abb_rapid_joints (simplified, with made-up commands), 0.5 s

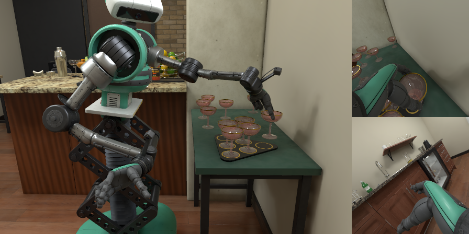R joints -41 8 15 120 113 98 2, 119 -544 77, 31 -93 -20, -92 -34 17, 96, tips 15 -12 123, 21 106 124, 4 106 125, -13 107 122, -28 104 102. L joints 75 -14 -66 45 9 -100 135, 643 -47 154, 44 -10 -89, -21 -98 0, 83, tips 16 1 125, 24 -97 126, 6 -97 125, -10 -43 56, -22 -42 51. Torso joints 239. Base. Camera 271 -1140 465, -3 96 -28, 100 3 -1
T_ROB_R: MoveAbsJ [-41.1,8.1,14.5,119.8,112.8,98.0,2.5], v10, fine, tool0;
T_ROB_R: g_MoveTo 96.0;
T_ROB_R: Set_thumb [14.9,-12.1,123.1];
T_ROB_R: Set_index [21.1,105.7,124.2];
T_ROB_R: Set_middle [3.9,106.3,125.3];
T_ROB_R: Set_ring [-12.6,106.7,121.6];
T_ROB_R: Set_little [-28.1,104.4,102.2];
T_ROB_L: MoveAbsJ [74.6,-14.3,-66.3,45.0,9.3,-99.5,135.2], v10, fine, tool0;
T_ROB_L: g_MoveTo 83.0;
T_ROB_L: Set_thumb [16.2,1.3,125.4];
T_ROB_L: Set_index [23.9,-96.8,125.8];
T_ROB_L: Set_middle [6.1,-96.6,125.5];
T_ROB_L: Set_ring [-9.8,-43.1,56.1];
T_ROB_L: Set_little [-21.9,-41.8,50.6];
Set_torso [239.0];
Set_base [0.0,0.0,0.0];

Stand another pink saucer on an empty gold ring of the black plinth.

T_ROB_R: MoveAbsJ [-41.1,8.1,14.5,119.7,112.8,98.0,2.6], v10, fine, tool0;
T_ROB_L: MoveAbsJ [75.3,-15.7,-68.4,42.0,11.3,-97.7,136.4], v30, fine, tool0;
T_ROB_L: g_MoveTo 67.4;
T_ROB_L: Set_thumb [16.0,-12.4,126.5];
T_ROB_L: Set_index [22.9,-88.7,126.8];
T_ROB_L: Set_middle [6.0,-88.5,125.5];
T_ROB_L: Set_ring [-10.0,-42.5,55.9];
T_ROB_L: Set_little [-21.3,-41.9,51.3];
Set_base [0.1,-0.1,0.0];
